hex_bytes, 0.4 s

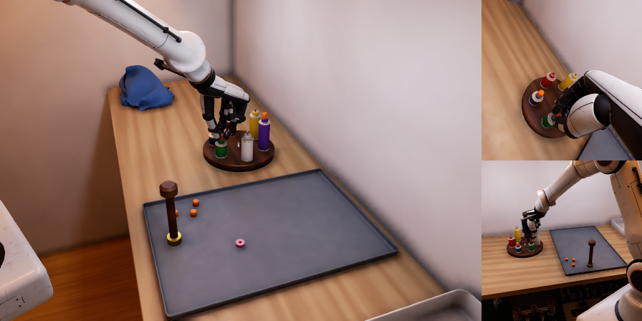R -52 503 955, 0 100 -1, 67 1 74, 2, tips 21 54 176, 34 77 179, 8 77 177, -14 61 80, -31 60 73. Base. Camera 603, 0 53 85, 100 -1 0

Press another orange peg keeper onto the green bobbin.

7FE7F7899800800800FFF8048147F87FD7EF8008057F17F97FA8107FD7F88087F4800800800
